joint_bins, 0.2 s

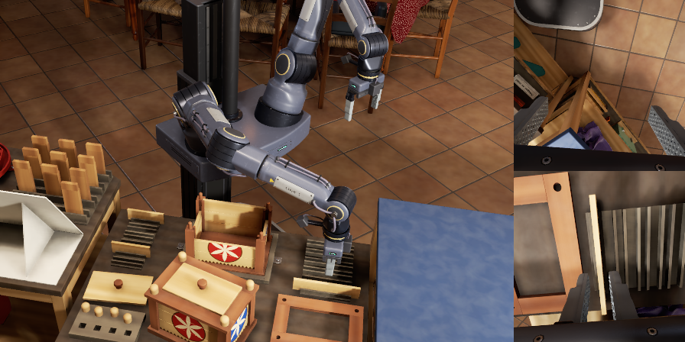R joints 15 72 45 53 -65 78 -14, 644 -180 109, 0 0 -100, -66 75 0, 21. L joints -6 0 -1 120 -22 63 16, 332 240 282, 0 0 -100, 0 100 0, 110. Torso joints 477. Base. Camera 1396 -1118 1350, -59 52 -62, 63 77 4

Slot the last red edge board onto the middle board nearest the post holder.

128 132 126 126 127 125 127 48 128 128 128 128 128 128 128 255 128 128 128 128
